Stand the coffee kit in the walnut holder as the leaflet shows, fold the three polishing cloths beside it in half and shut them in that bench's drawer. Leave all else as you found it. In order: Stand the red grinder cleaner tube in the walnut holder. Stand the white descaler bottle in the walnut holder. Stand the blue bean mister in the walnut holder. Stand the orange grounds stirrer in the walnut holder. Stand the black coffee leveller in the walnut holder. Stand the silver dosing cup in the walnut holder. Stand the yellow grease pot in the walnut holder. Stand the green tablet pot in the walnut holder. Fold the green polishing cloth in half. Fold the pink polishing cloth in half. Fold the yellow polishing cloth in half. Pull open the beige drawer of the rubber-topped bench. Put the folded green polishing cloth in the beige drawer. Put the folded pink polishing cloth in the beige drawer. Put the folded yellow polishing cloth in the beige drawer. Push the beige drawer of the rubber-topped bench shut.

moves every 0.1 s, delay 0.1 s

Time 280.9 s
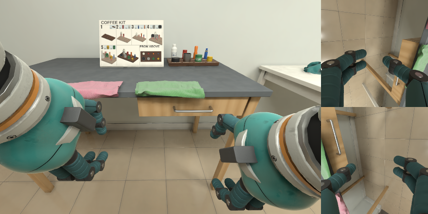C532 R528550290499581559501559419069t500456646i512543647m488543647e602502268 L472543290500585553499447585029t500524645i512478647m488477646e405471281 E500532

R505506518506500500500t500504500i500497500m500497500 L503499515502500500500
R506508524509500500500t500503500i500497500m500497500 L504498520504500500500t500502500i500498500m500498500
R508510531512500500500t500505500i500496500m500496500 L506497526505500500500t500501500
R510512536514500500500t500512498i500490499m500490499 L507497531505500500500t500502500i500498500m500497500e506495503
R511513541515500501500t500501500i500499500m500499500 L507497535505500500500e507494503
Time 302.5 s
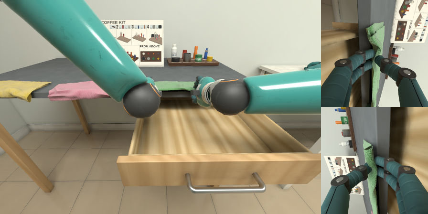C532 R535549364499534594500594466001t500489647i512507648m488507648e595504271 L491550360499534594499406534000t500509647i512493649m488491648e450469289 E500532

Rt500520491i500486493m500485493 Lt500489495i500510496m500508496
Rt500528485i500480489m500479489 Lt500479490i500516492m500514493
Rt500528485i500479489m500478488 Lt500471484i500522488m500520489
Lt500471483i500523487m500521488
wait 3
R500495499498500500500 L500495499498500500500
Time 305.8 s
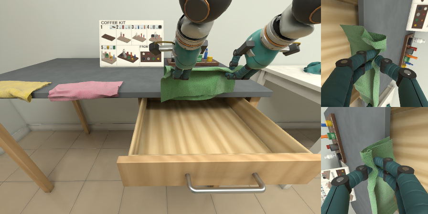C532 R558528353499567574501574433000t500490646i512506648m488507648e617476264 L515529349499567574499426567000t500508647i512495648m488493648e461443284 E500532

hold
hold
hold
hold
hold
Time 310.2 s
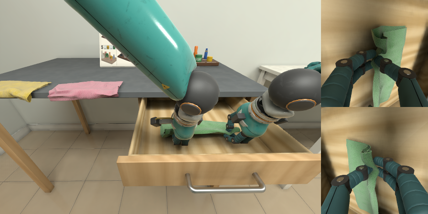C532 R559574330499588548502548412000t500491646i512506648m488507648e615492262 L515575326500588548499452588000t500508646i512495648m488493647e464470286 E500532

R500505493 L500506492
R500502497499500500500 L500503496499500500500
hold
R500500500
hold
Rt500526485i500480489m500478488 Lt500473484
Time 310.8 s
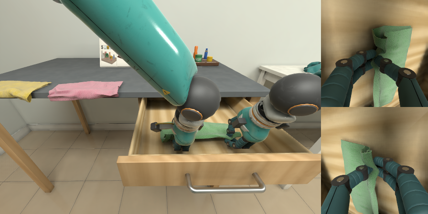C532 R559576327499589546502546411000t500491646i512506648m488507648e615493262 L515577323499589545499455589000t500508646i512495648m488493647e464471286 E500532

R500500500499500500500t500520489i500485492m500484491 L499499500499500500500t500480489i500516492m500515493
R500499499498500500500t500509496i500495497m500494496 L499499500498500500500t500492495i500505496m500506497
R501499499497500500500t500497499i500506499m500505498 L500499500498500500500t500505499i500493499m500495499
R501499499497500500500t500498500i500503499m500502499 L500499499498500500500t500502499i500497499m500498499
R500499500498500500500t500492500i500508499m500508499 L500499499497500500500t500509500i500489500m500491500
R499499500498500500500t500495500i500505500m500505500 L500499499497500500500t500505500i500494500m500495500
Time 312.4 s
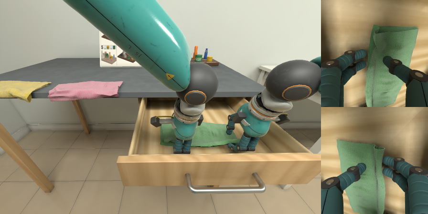C532 R559574326499594534501534406030t500476646i512523647m488523647e614490264 L515576321499594534499466594030t500524645i512477647m488477646e461471287 E500532

R500497497495500500500 L499497498495500500500
R499497497495500500500m500501500 L499497498495500499500
R500498498495500500500 L500497497495500499500
R500497498495500500500 L500497497495500500500
R500496497495500500500 L500497497495500500500
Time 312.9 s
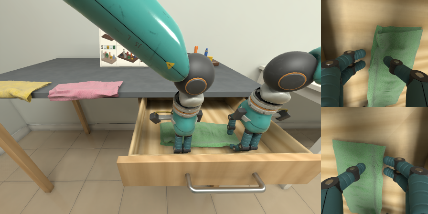C532 R559573324499597525502525403032t500475646i512524647m488524647e613488266 L515574320500597525499475597032t500525645i512476647m488476646e459471287 E500532

R500494497495500500500t500498500i500502500m500501500 L500495497495500500500t500502500i500498500m500498500
R500487499 L500488499
R500480501501500500500t500498500i500502500m500502500 L500480501501500500500t500502500i500498500m500498500
R500478500502500500500 L500478500502500500500
R500481500502500500500t500499500i500501500e504486500 L500480500502500500500t500501500i500499500m500499500
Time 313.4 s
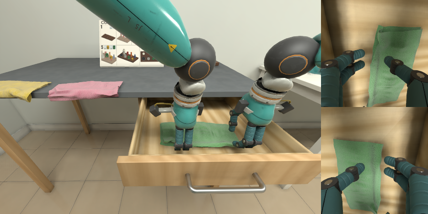C532 R559567323499598520502520402035t500473646i512526647m488525647e613484266 L515568319500598520499480598035t500527646i512474647m488474646e457468288 E500532

R500485501502500500500i500501500 L500484501502500500500i500499500
R501490501 L500490501
R500495501 L501494501
R500498500
hold
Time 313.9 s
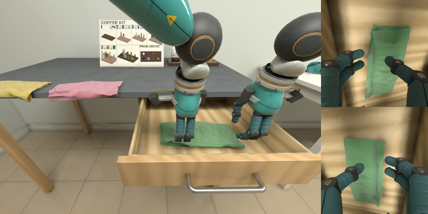C532 R559560324499597522502522403037t500472646i512527647m488527647e615480266 L515561319500597522499478597037t500528646i512473647m488473646e456462288 E500532

hold
R499497501502500500500i500501500m500501500 L499497500503500500500t500501500i500499500m500499500
R498494502505500500500t500499500m500502500 L498494501505500500500t500502500
R497489503508500500500i500501500 L496489503507500500500i500499500m500499500e502483498
R496486504510500500500t500498500i500502500m500502500 L495486505510500501500t500502500i500498500m500498500e503480498
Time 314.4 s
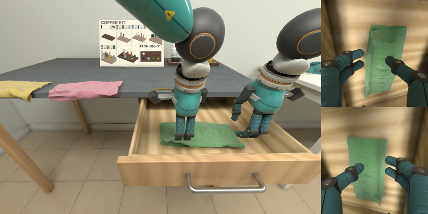C532 R558558324499596527502527404039t500472646i512527647m488528647e616479266 L515559320500596527499473596039t500529646i512473647m488473647e456460288 E500532

R494483506513500500500t500498500 L495481506513500501500e502478497
R492482507514500500500t500498500i500502500m500502500 L493481506514500500500t500502500i500498500m500498500e501479497
R488481509516500500500t500498500i500502500 L488480509516500500500m500498500
R482486511517500500500 L481486511517499500500i500498500m500498500
R474491515518500500500m500501500 L475490515518499500500t500501500
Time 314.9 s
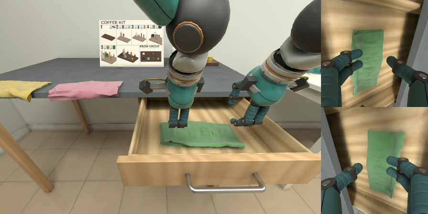C532 R555549328499588548502548412043t500469646i512530647m488530647e618478264 L511550324500588548499452588043t500531646i512471647m488471647e456448286 E500532

R470494517518500500500t500499500i500501500m500501500 L470494517518500501500t500501500
R468496518518500501500t500499500i500501500 L467496518518500501500i500499500m500499500
R467496519519500501500t500498500i500502500m500502500 L467496518519500500500t500501500i500499500m500499500e486506503
R467496519519500500500 L467496519519500500500t500501500i500499500m500499500e486509503
R468496518518500500500 L469496518518500501500t500501500i500498500m500499500e481515504
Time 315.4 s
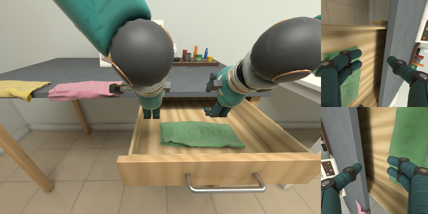C532 R537544339499564577501577436047t500467646i512531647m488531647e608488270 L493546334499564577499423564046t500532646i512469647m488469647e449448287 E500532

R470497517518500500500 L470496517517500501500t500501500i500499500m500499500
R473498515516500500500t500499500i500501500 L473498514516500500500t500501500i500499500m500499500
R477498513513500501500 L478498512513501500500m500499500e498508501
R483498510510500500500 L483498510510500500500e519496499
R488498507508500500500 L489497508508500500500e528492497
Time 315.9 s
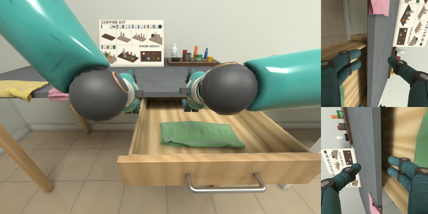C532 R523542347499542591500591458049t500466646i512532647m488532647e594499275 L479544342499542591499409542048t500533646i512468647m488468647e442455289 E500532

R492499505505500500500 L493499505505500501500e522495497
L496499503e511497498
Le504499500
hold
R500500500
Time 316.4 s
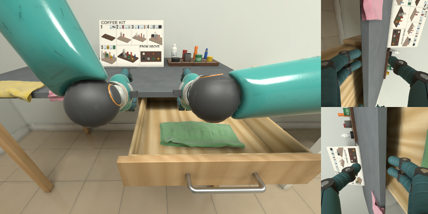C532 R519542349499535594501594465049t500466646i512533647m488532647e590502275 L475543345499534594500406534049t500533646i512468647m488468647e451452288 E500532

hold
hold
B500501500
B500504500
B500508500
B500512500
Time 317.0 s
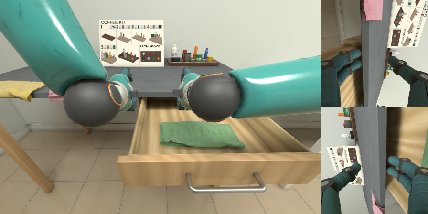C532 R519542349499535594500594465049t500466646i512533647m488532647e589502275 L475543345498534594500406534049t500533646i512468647m488468647e450452288 E500532

B500517500
B500521500
B500524501
B500527501
B499530501
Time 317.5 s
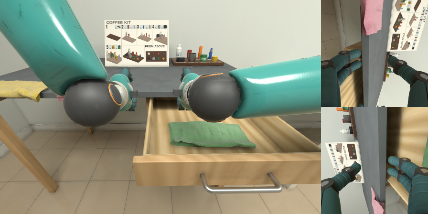C532 R519542349499535594501594465049t500466646i512533647m488532647e590502275 L475543345498534594500406534049t500533646i512468647m488468647e450452288 E500532

L499500500 B499532500
B500535500
B500536500
B500537501
B500538501
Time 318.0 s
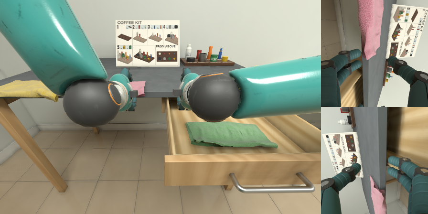C532 R519542349499535594501594465049t500466646i512533647m488532647e590502275 L475543345498534594500406534049t500533646i512468647m488468647e450452288 E500532

B500538501
B499538500
B499537500
B500536500
B500534501
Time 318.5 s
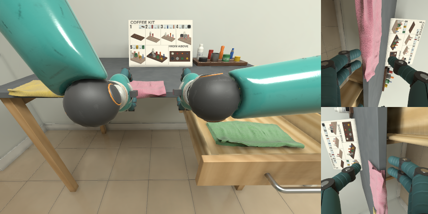C532 R519542349499535594501594465049t500466646i512533647m488532647e590502275 L475543345498535594500406535049t500533646i512468647m488468647e450452288 E500532

B500532501
B500529501
B500526500
B500523500
B500520500
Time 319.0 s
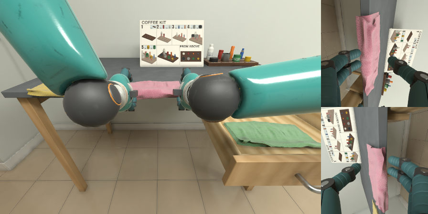C532 R519542349499535594501594465049t500466646i512533647m488532647e590502275 L475543345499534594500406534049t500533646i512468647m488468647e451452288 E500532

B499516500
B499511500
B500507500
hold
hold
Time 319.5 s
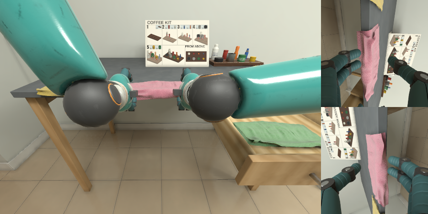C532 R519542349499535594501594465049t500466646i512533647m488532647e590502276 L475543345499534594500406534049t500533646i512468647m488468647e451452288 E500532

hold
hold
hold
hold
hold
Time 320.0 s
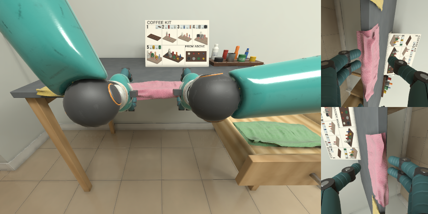C532 R519542349499535594501594465049t500466646i512533647m488532647e590502276 L475543345498534594500406534049t500533646i512468647m488468647e450452288 E500532

hold
R500503503t500498500i500502500m500502500 L500504503t500502500i500498500m500498500
R500507507t500496500i500504500m500504500 L501509507t500504500i500496500m500496500
R500512511t500496500i500504500m500505500 L501514511t500505500i500495500m500495500e507512501
R501514514t500497500i500503500 L501517514e511514500
R501515514t500496500i500504500m500505500 L502518514500501500500t500504500i500496500m500496500e511516500
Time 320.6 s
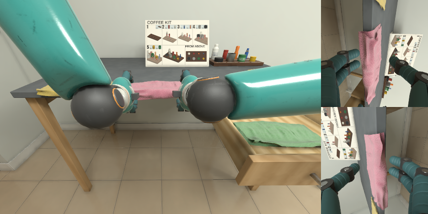C532 R519544352499535594501594465055t500463646i512536647m488535647e588503276 L476546348498534594500406534055t500537646i512465647m488465647e452456288 E500532

R501513512i500504500 L501517513t500504500i500496500m500496500e508516500
R501510509t500496500i500504500m500504500 L501513510
R501507507t500498500m500502500 L501508507
L501504503
Li500499500m500499500
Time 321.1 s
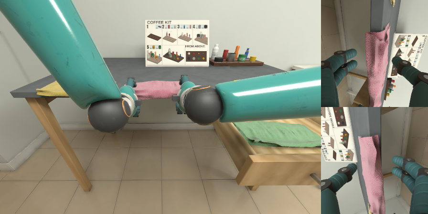C532 R520551358499535594501594465065t500458646i512540647m488540647e585505276 L476554354499534594500406534064t500541646i512460647m488460646e455463288 E500532

hold
R500500500
R500500501 L500499501
R500500504 L500499505
R500500507 L500499510
R500500510 L500500514
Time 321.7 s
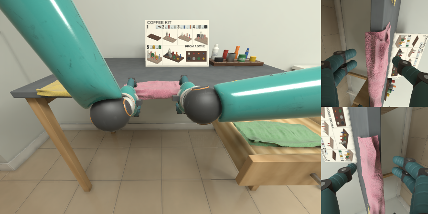C532 R520551359499535594501594465065t500458646i512541647m488541647e585505276 L476555355499534594500406534065t500542646i512459647m488459646e455463288 E500532

R500499513 L500500517i500501500m500501500
R500499515501501500500 L499498516
R499499514 L499497513t500497500i500503500m500503500
R499498509t500504500i500497500m500497500 L500496506t500495500i500504500m500504500
R500496505t500503500 L500494500t500497500i500503500
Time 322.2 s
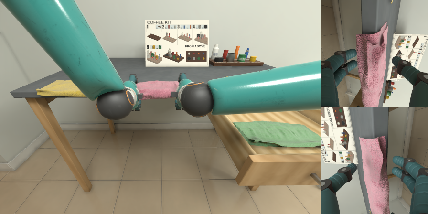C532 R519551366500534594500594466065t500458646i512541647m488541647e582504277 L476554363499534594500406534062t500540646i512461647m488461646e453465289 E500532

R501495501t500504500i500495500m500495500 L500493497t500496500i500503500m500503500e503492499
R501494499t500507499i500495499m500495499 L500493497t500489498i500509499m500509499
R500495498t500503500i500497500m500497500 L500493497t500495500i500505500m500505500
R500496498t500505500i500495500m500495500 L499494498t500496500i500505500m500505500
R500494498t500505500i500495500m500495500 L500493499t500497501i500505501m500504501
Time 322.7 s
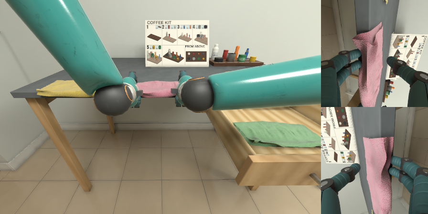C532 R520548366500534594500594466053t500465645i512535646m488535647e582503278 L476550362499535594500406535046t500531645i512468646m488468646e454461288 E500532

R500494498i500492500m500492500 L500492498t500496500i500503500m500503500
R500495498t500505500i500495500m500495500 L500493498t500488497i500509498m500509498
R499495498t500505500i500495500m500495500 L500494499t500498500i500502500m500502500e494496501
Rt500505500i500496500m500496500 Lt500492498i500508499m500507499
R500499500t500506499i500495499m500495499 Lt500502502i500501501m500501501
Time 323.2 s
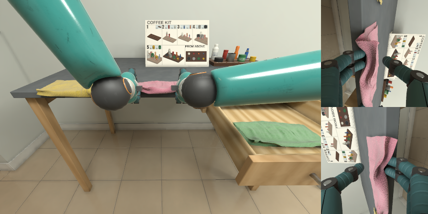C532 R519545365500534594500594466037t500473645i512527646m488527647e583502278 L476547361499534594500406534032t500524644i512475646m488475646e452458288 E500532

Rt500501500i500498500m500498500 L500499500t500495499i500504499m500504499
Rt500505499i500496499m500496499 Lt500503502i500498501m500499501
Rt500499501i500500501m500500501 Lt500503501
hold
hold
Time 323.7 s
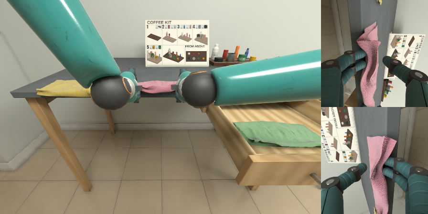C532 R519545365500534594500594466030t500476645i512524647m488524647e583501278 L476546361499534594500406534031t500525646i512476647m488476647e452458289 E500532

hold
R500501500t500502500i500497500m500497500 L500501500t500498500i500503500m500503500
R500502499t500505499i500496499m500496499 L500502499t500496499i500504499m500503499
R500503499t500504500i500496500m500496500 L500503499t500496500i500504500m500504500
R500503499t500506499i500495499m500495499 L500503499t500495499i500504499m500504499
Rt500512496i500490497m500490497 L500502499t500489496i500509497m500509497
R500502499t500505500i500495500m500495500 L500503499t500496500i500505500m500504500
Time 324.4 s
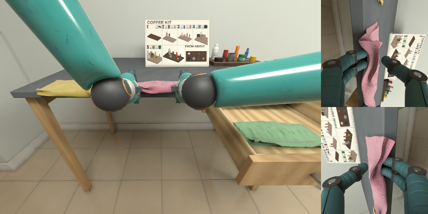C532 R519546365500534594500594466022t500480645i512520647m488520647e583502278 L476547361499534594500406534023t500521645i512480647m488480646e452458289 E500532

R500503499i500497501m500497501 Lt500498501m500502501e504502499
R500503499t500501500i500499500m500499500 L500503500t500500502i500502501m500501501
R500502500t500513495i500490496m500490496 L501502499t500497501i500504501m500503501
R500504499t500521490i500484493m500483493 L500504498500500500500t500496500i500504500m500504500
R500503499t500519491i500485494m500485494 L500502499t500496500i500505500m500504500
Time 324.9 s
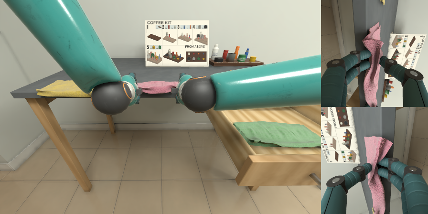C532 R519548364500534594500594466005t500490643i512512645m488512645e583503277 L476549360499534594500406534012t500515645i512486647m488485646e453460288 E500532

R500502499i500487495m500487495 L500502500t500495500i500506500m500505500
Lm500505500
Rt500515492 Lt500495500i500506500m500505500
R500500500i500487494m500487494 Lt500494500i500507500m500506500
Lt500498499i500507499m500506499
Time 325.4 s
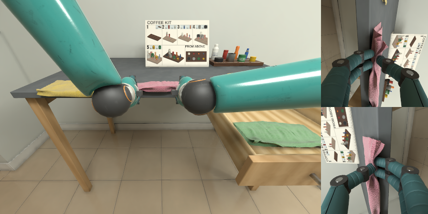C532 R520549364500534594500594466000t500495642i512507644m488507644e583503277 L476550360499534594500406534003t500511646i512491648m488490647e453461288 E500532

Rt500516491 Li500508498m500507499
Li500504498m500508499
Lm500508499
Lt500486494i500511495m500509495
Lt500477489i500519491m500514491
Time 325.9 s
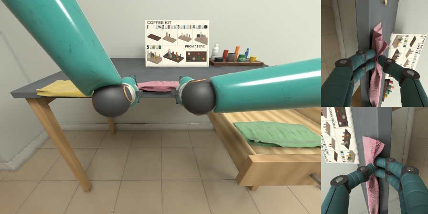C532 R520549364500534594500594466000t500495642i512507644m488507644e583503277 L476550360499534594500406534002t500514647i512494648m488495648e453461288 E500532

Lt500471484i500524488m500519488
Li500523488
hold
R500499500499500500500 L500499499
R500495498498500500500 L500496498498500500500
R500491497497500500500 L500491497497500500500
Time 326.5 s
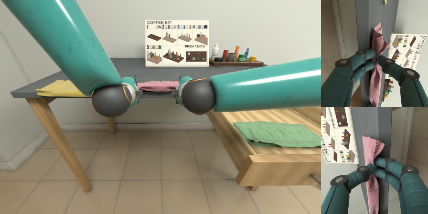C532 R519548364500535594500594465000t500495642i512507644m488507644e583503277 L476550360499534594500406534001t500512647i512494648m488494647e453461288 E500532

R500487495495500500500 L500486495495500500500e486482500
R500483494494500500500 L499484493494500500500e479480500
R500480493493500500500 L499481493493500500500e477478499
R501480492493500500500 L500481492492500500500e478478497
R501479491493500500500 L501479491492500500500e479479496
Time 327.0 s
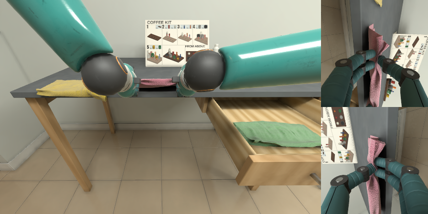C532 R519540360500544590500590456000t500495642i512507644m488507644e586497279 L476541356499544590500410544001t500512646i512494648m488494647e445451288 E500532

R502480490492500500500 L502480490493500500500e481480495
R503481489492500500500 L502481489492500500500e482482494
R505481488492500500500 L504481488492500500500e483483494
R507482487493500500500 L507482487493499499500e488485494
R512485487493500500500 L512486487493500500500e497486495
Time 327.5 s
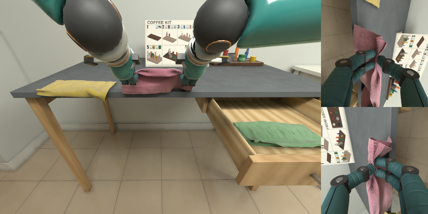C532 R521530354499557582500582443000t500495642i512507644m488507644e591487280 L478531350499556583500417556001t500512646i512494648m488494647e435440285 E500532

R518487491494500500500 L519487491494500500500e509486496
R524493494495500500500 L524493494495500500500e517492498
R527498498497500500500 L527498498497500500500e521498500
R528499500498500500500 L527498500498500500500e522500501
R527502499497500500500 L527501500498500500500e522503501
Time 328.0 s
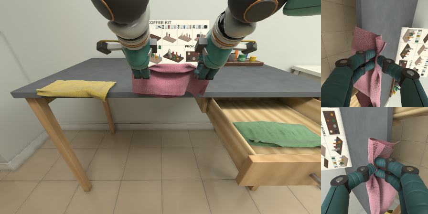C532 R531525351499563578500578437000t500495642i512507644m488507644e601481277 L488527346499563578500422563001t500512646i512494648m488494647e440435284 E500532

R527500500 L527500500498500500500e521503500
R526497501499500500500 L526498500498500500500e520502499
R523502499498500499500 L524502499498500500500e518505500
R519501500 L519501500e514504500
R516499500499500500500 L515499500499500500500e511502499
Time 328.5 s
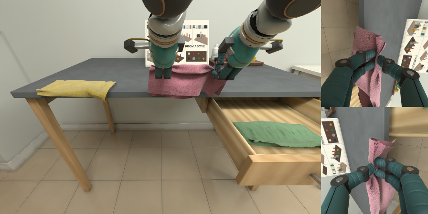C532 R546526350499566575501575434000t500495642i512507644m488507644e611477270 L503527346499566575500425566001t500512646i512494648m488494647e451437284 E500532

R511501499 L511500499e508502500
R508499500 L508499499e505501499
Le503501500
L501499501
hold
